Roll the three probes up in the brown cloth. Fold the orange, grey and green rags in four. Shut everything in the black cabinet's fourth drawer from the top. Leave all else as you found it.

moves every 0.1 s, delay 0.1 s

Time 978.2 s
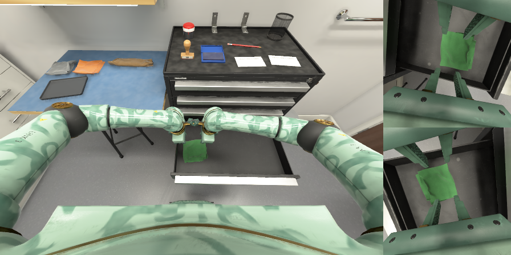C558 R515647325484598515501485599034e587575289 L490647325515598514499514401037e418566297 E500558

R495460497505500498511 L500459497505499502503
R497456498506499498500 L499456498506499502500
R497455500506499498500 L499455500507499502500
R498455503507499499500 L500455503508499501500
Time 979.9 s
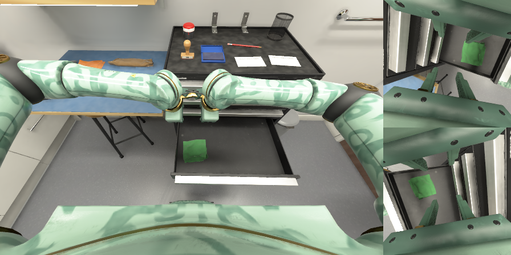C558 R512601330487591540500459591045e589553298 L489601330512591541500541409044e411540302 E500558

B502544500
B502551500
B503555500
B503553500
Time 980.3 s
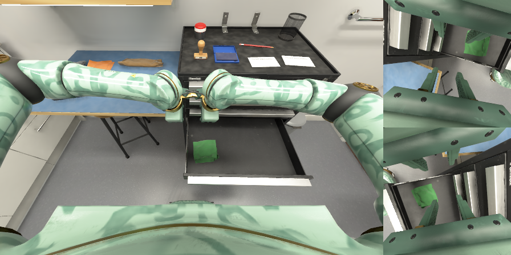C558 R512601330487591540500459591045e590553298 L489601330512591541500541409044e412540302 E500558

B503550500
B502541500
B501529500
B501515500
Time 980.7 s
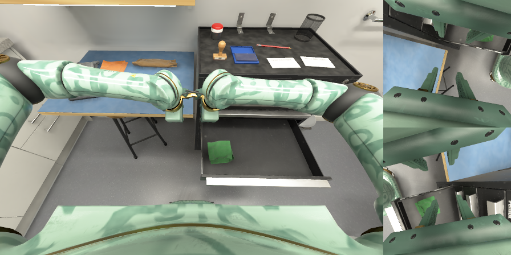C558 R512601330488591540499459591045e591553298 L490601330512591540500541409044e413540302 E500558

B501506500
B502505500
B505509500
B507514501
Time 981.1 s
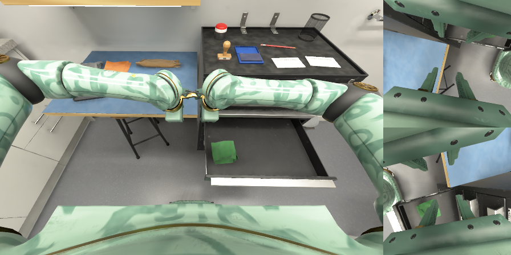C558 R512601331487591540500459591045e589553298 L489601330512591541500541409044e411540302 E500558

B510520501
B512524500
B514528500
B516532500
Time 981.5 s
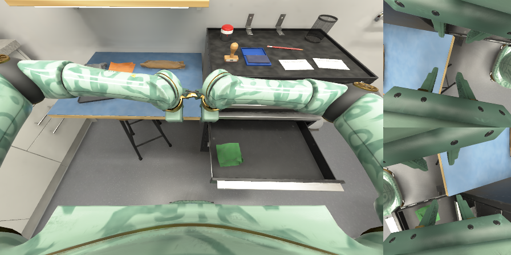C558 R512601330487591540500459591045e590553298 L489601330512591541500541409044e412540302 E500558

B518536500
B520540501
B521543501
B522545500
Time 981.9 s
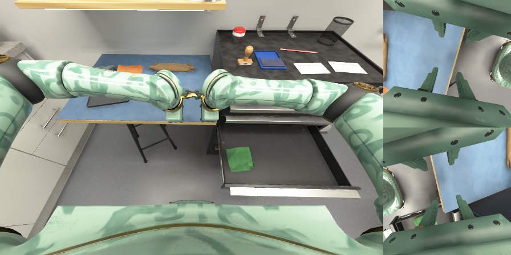C558 R512601331487591540500459591045e590553298 L489601330512591541500541409044e412540302 E500558

B524547500
B525550501
B525551501
B526552500
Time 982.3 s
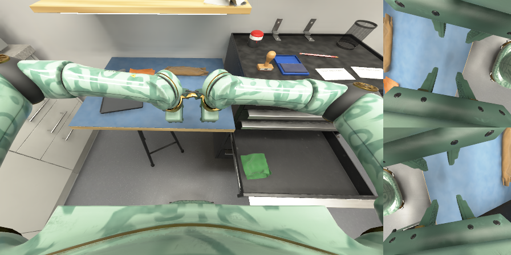C558 R512601330487591540500459591045e590553298 L489601330512591541500541409044e412540302 E500558

B526553500
B526553501
B526552501
B526551500
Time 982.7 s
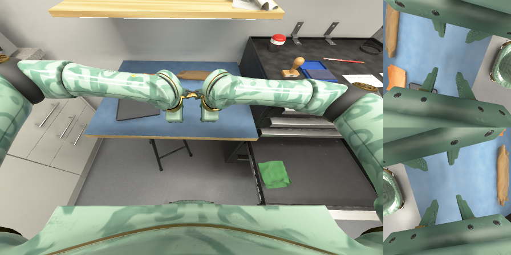C558 R512601330487591540499459591045e590553298 L489601330512591540500541409044e412540302 E500558

B525550500
B523548501
B522546501
B522544500
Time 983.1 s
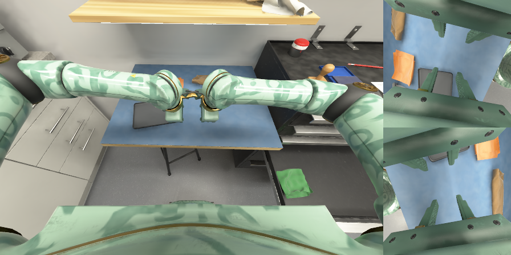C558 R512601330487591540499459591045e590553298 L489601330512591540500541409044e412540302 E500558

B520541500
B518537501
B516532501
B515529500
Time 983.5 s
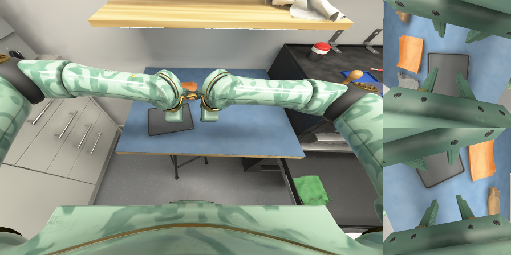C558 R512601330487591540499460591045e590553298 L490601330512591540500541409044e412540302 E500558

B513525500
B510521500
B507516500
B505510500
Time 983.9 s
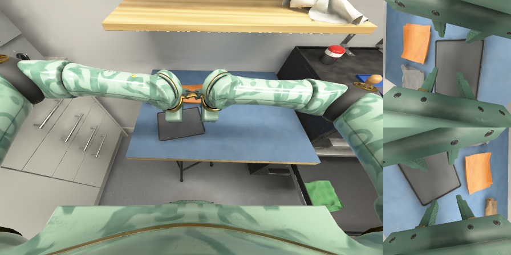C558 R512601330487591540499460591045e590553298 L490601330512591540500541409044e412540302 E500558

B503505500
hold
hold
hold
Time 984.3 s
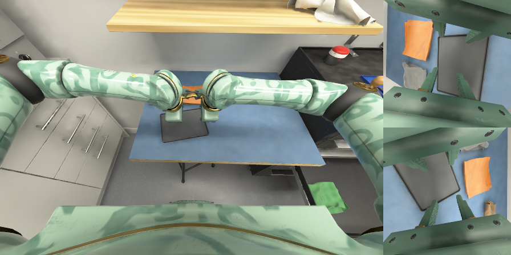C558 R512601330487591540499459591045e590553298 L489601330512591540500541409044e412540302 E500558

R501500504499501500500 L500500505499501500500
R501502510498501500500 L501502511498501500500
R501503517497502500500 L501503517497501500500
R502504521496503499500 L501504521496502500500
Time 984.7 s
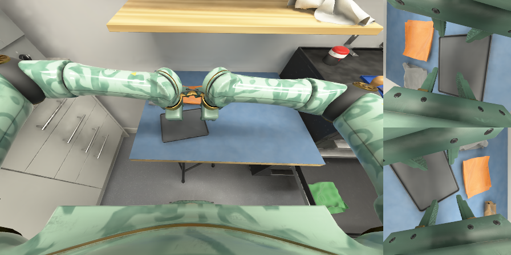C558 R512601333488591539500461592045e590553299 L489601333512591539499539408044e412540302 E500558

R502504522496503499500 L501504523496503500500
R502505522496503499500 L502505523496503500500
R502505523496503500500 L502505523496503500500
R502505523496503500500 L501506523496502500500
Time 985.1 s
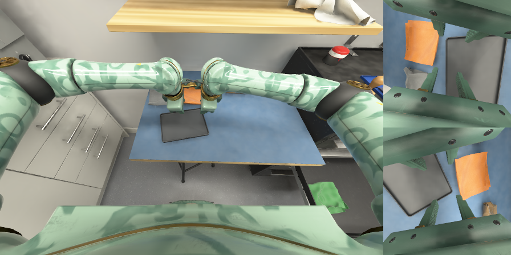C558 R513603342491594534504467594045e586553300 L490603342513594533495534406044e415542303 E500558

R502506523495502500500 L502506524495501499500
R502506523494501500500 L502506524494501500500
R502506523494500500500 L502507524494500501500
R502507522494500500500 L502507523494500500500
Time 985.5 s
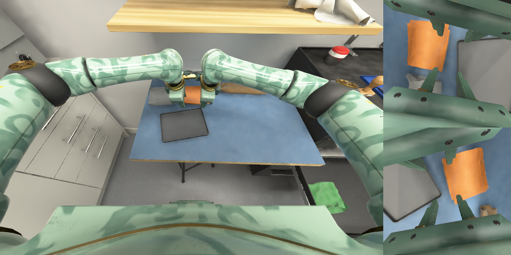C558 R514606352491596526507475597045e581554302 L491606353514596524493526404044e421544304 E500558

R502509518493500501500 L501508519493500500500
R501510512493500501500 L500510513492500501500
R500509507494500501500 L501510507493500501500
R500507503495500500500 L501507503495500500500
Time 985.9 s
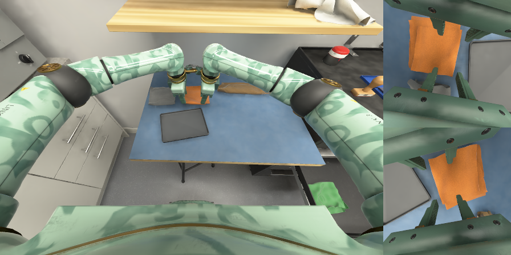C558 R515610360490598515507485599045e574554303 L491610361513598513493514401044e431547306 E500558

R500504500497500500500 L500503501
L499501500
hold
R500499500
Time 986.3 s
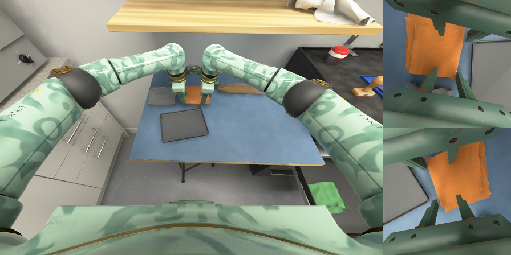C558 R515613361490599510507491599045e570555303 L491613362513599509493510401044e434548306 E500558

L500500499
R499500498 L500501497499500500500
R499502497500501500500 L501502495
R500506497 L501505496499499500500
R500507498499500500500 L500507498
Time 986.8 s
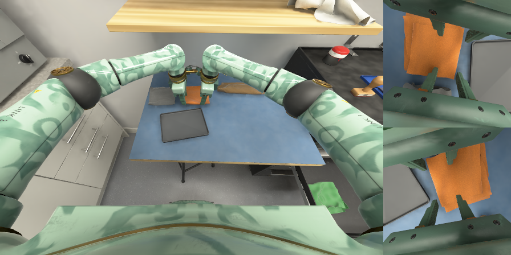C558 R515613360490599510507491599045e570555303 L491613361513599508493509401044e434549306 E500558

R500507499 L500507499
R500505499 L500505499
R500503499
hold
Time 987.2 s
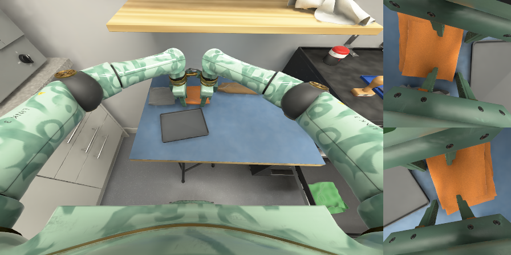C558 R515616360490599509507492599045e570557303 L492616360513599508494508401044e435550305 E500558

hold
hold
R500500500 L500500500
R500501500 L500501500
R500502499 L500502500
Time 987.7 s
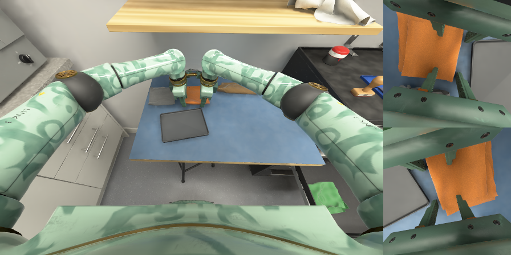C558 R515617360490599509507491599045e570557303 L491616361513599508494509401044e435550305 E500558

R500502499 L500502499
L501502499
R500501500
R500502500 L500502499
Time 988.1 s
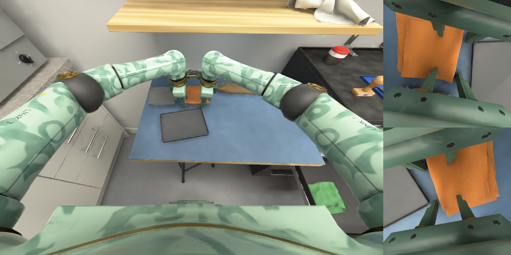C558 R515617360490599509507491599045e570557303 L492617361513599508494509401044e435551305 E500558

R500502500
hold
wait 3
L500502501500501501494
L500502502
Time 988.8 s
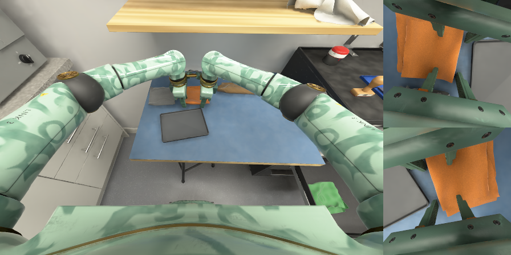C558 R514618360490599509507492599045e569557303 L492617361513599507493508401043e435551306 E500558

L500501504501501500495
L500501505502500500500
L500501504502500500494
L501502504
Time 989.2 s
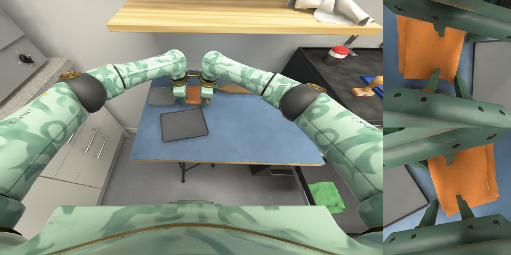C558 R515618360490599509507492599044e569557303 L492617362512599508492509401027e436551306 E500558

L501502503501500499495
L501502504
L500501503502500500495
L500501503
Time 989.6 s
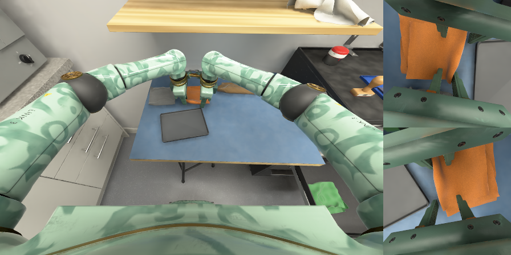C558 R515618360490599509507491599044e569557303 L492617363512599509492510401019e437551306 E500558

L501501503501500500497
hold
L501501503501500499495
hold
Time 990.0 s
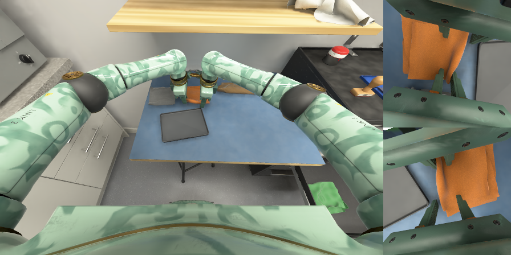C558 R514618360490599509507492599044e569557303 L492617364512599510492511401014e437551306 E500558

L500502502500500500493
L500502502500500500493
L500502502
hold
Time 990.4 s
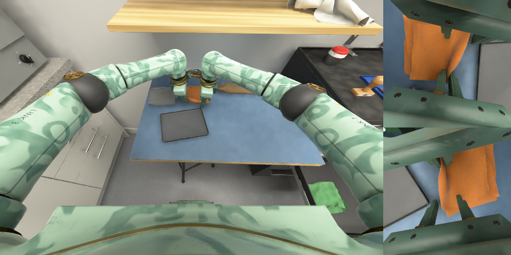C558 R514618360490599509507492599044e569557303 L492617365513599511492512401008e438551306 E500558

L500501501
hold
L500502501
hold
L500501501
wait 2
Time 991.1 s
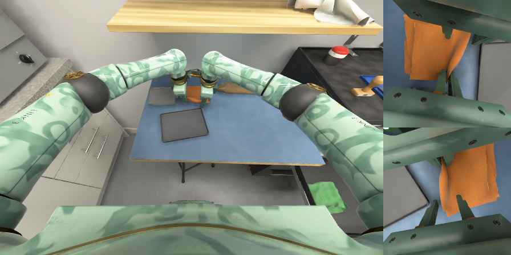C558 R514618360490599509507492599044e569557303 L492617365513599511492512401008e438551306 E500558

hold
L500499501501500499500
L500497501502500497500
L501494502503500495500
L503491503504500493500
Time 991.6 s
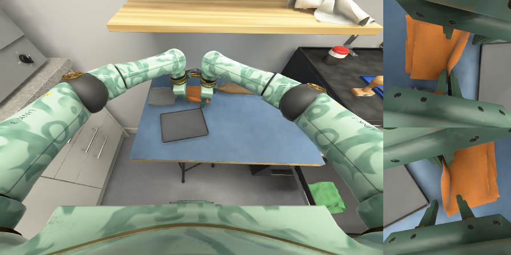C558 R514618360490599509507492599045e569557303 L492617365514598512493513401006e437551305 E500558

L503490503504501492490
L503490503503501492500
L503491503502501494500
L503494502502501496500
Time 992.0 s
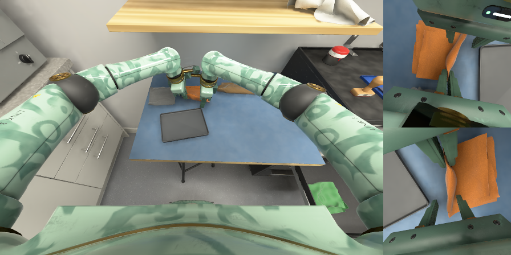C558 R514618360490599509507492599045e569557303 L493613366525595517493519402005e431552305 E500558

L502497501
hold
hold
hold
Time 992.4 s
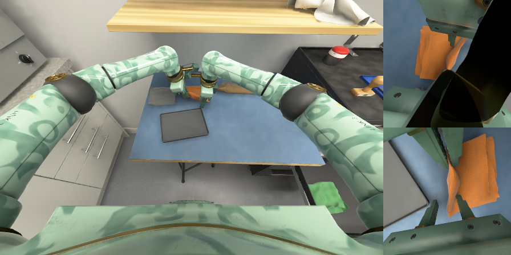C558 R514618360490599509507492599045e569557303 L494612367528594518493521402005e429552305 E500558

R500502500500500500493
R500502501
R500502502501500500494
R500501504
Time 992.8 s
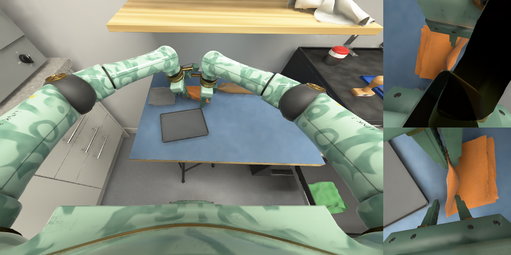C558 R515618360490599509507492599032e569557303 L494612367528594518493521402005e429552305 E500558

R500501503501501500495
R500502504
R501501503501500500496
R501501503
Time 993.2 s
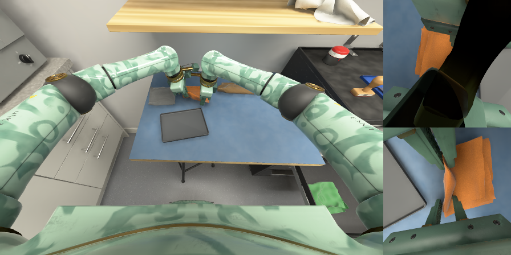C558 R515618362490599511508490599023e568557303 L494612367528594518493521402005e429552305 E500558

R500502502501500500496
R500501502501500500500
R500501501501500500497
R500502502501500500500
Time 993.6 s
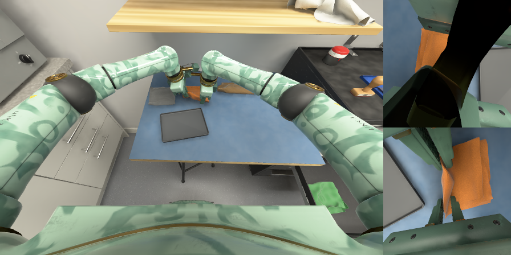C558 R515618363490599512508489599016e568557303 L494612367528594518493521402004e429552305 E500558

R500502502501500500497
R501501502
R501501501500500500493
R500502502500500500494
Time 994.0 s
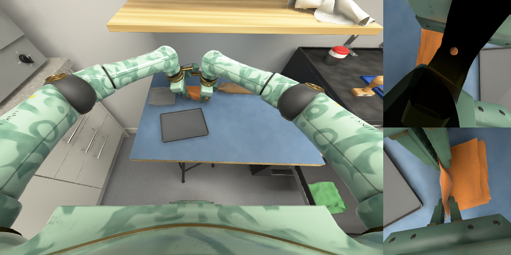C558 R515617364490599513508488599005e568557303 L494612367528594518493521402004e430552305 E500558

R500502502
hold
hold
R501501501
hold
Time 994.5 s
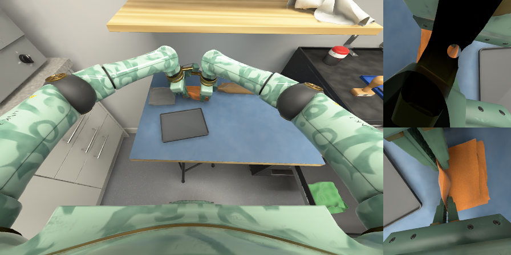C558 R515618364490599513508488599005e567557303 L494612367528594518493521402004e430552305 E500558

hold
R500502500
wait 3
R501497501502500500500 L500498500502500500500
R501493502505499500500 L499497500503500502500
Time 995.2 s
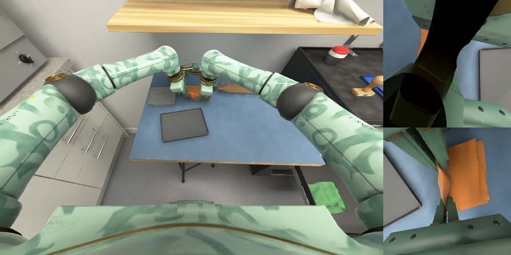C558 R515618364490599513508488599005e567557303 L494612367528594518493521402004e429552305 E500558

R500487502508499501500 L498494500505499504500
R499483503510499501500 L498492500506499504500
R500483503511499500500 L498491501508499503500
R500484503511499500500 L498491502509499502500
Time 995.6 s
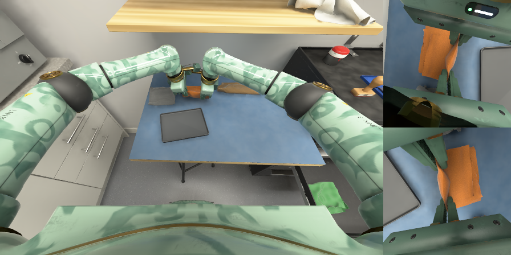C558 R515613365490597523507477597005e572556303 L493609367524594525493527404004e428550305 E500558

R500485503511499500500 L499490502510498501500
R500486504512499500500 L499489502510498501500
R500487503512499500500 L499489502510499501500
R500487503511499500500 L499488503510499501500
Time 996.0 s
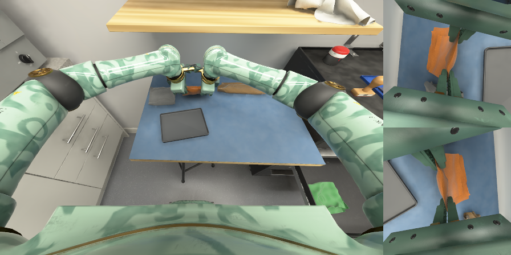C558 R515607367490591539505461592005e578555302 L493605368521590538495540408004e424548304 E500558

R500486503511499500500 L499487503511499501500
R499484502511499500500 L499486502511498501500
R499483501511500500500 L499484500511498501500
R500482500511500500500 L499483499511499501500
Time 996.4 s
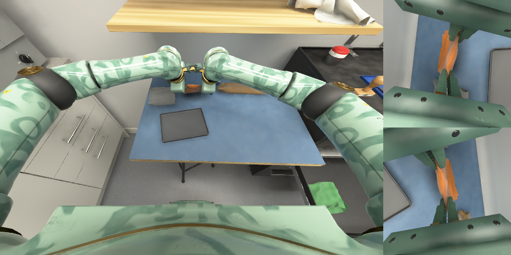C558 R515601368489584553504447585005e582555301 L492600370519583552496553416004e420547304 E500558

R499481498512499500500 L499481498511499500500e492493499
R498481497511499500500 L498481497511498500500
R499484497509499500500 L498483497509499500500
R499488498506499500500 L499488498507499500500
